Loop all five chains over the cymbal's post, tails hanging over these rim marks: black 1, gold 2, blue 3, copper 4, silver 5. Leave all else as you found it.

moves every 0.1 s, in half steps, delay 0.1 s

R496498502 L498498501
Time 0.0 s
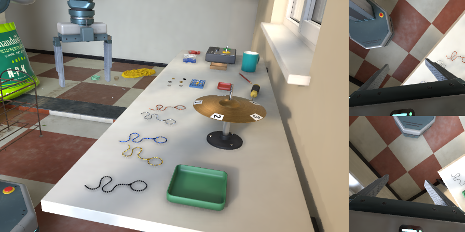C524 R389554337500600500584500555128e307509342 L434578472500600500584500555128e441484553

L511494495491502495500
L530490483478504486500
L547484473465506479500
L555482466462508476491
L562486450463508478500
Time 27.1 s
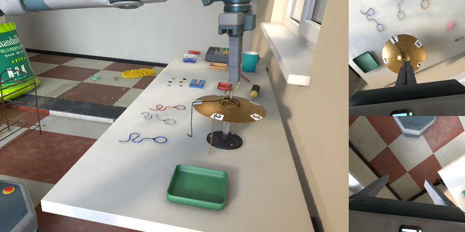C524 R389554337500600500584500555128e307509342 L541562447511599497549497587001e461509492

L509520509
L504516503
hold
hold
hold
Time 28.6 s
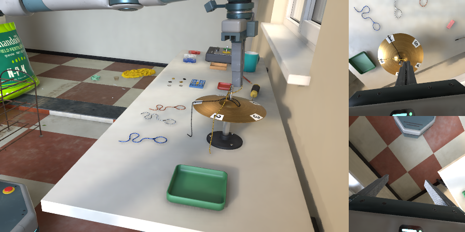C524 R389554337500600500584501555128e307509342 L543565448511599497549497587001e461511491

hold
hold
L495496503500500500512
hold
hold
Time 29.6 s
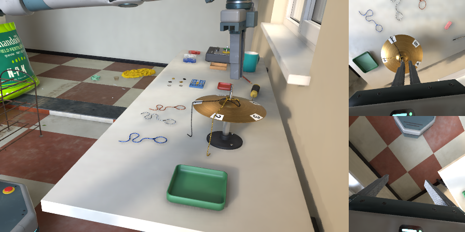C524 R389554337499600500584500555128e307509342 L541559448510599497552497586013e461508491

L395496482504536505500
L385510478504542507500
L380520478504546509500
L388534481504546509503
L401552484504546509500e500524531
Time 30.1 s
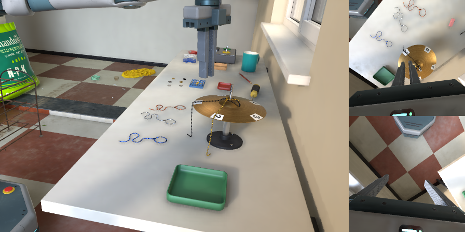C524 R389554337499600500584501555128e307509342 L518559443507600498574496567013e462511509

L418576487504546507503e498526528
L429592488502546508500e499530521
L439602490502542508500e501534511
L447602488502538508500
L460600486501528506500
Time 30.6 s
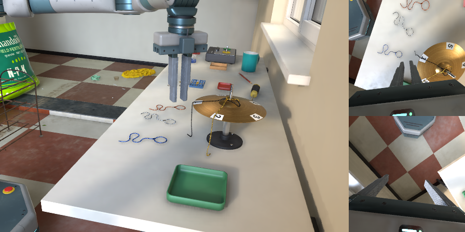C524 R389554337500600500583500555128e307509342 L502578440502600500592498538019e461516516

L474594484500518504500
L486570485498508501503
L493538490
hold
L496500500500500500500
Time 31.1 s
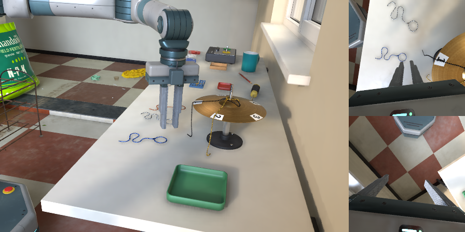C524 R389554337499600500584501555128e307509342 L498594437500600500596500528022e461522515

hold
hold
hold
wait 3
L495516509
L494536519
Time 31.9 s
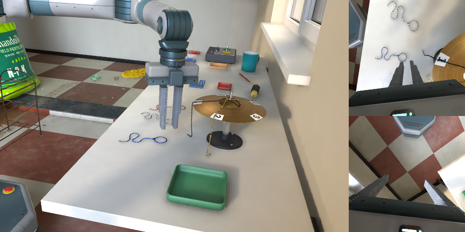C524 R389554337500600500584500555128e307509342 L498594437500600500596500528022e461523515

L491548522
L493546517
L494538510
L497530504
L496518502
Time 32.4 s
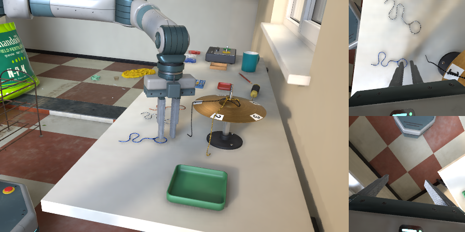C524 R389554337500600500583501555128e307509342 L497604441500600500596500528022e461526518

hold
hold
L498498501499500498478
hold
hold
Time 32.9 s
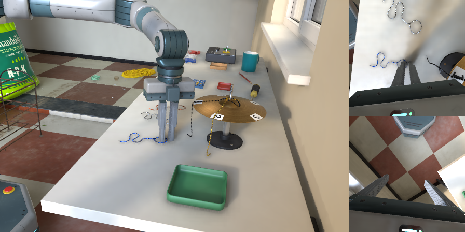C524 R389554337500600500584500555128e307509342 L497606441500600500596500528002e461526518

hold
L498492501
L497456499502504499500e503480492
L500416496501508497500
L502386490499514494500
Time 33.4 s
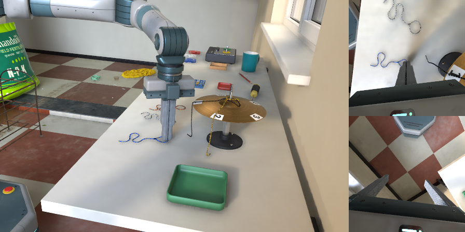C524 R389554337499600500584501555128e307509342 L497602441501600500596499527001e461526518

L502378490497522490500
L505378487498526487500
L505378487497528486500
L506380486497528486500
L505380487498528487500
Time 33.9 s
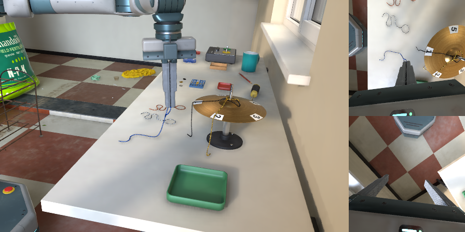C524 R389554337499600500584501555128e307509342 L498576438509600497599492510001e461518519

L505380487498528487500e500458482
L504384485498526487500e500462482
L502418490497518490500e500472487
hold
hold
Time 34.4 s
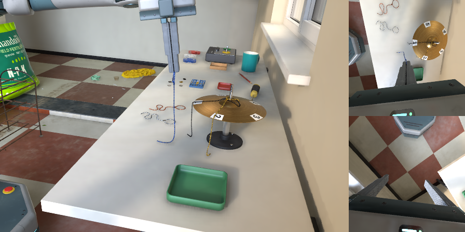C524 R389554337500600500583500555128e307509342 L500553435516598493598483492001e461510517

hold
hold
hold
hold
hold
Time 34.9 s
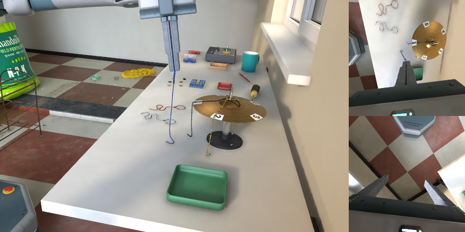C524 R389554337500600500583501555128e307509342 L500553435517598493598483492001e461510517

hold
hold
hold
hold
hold
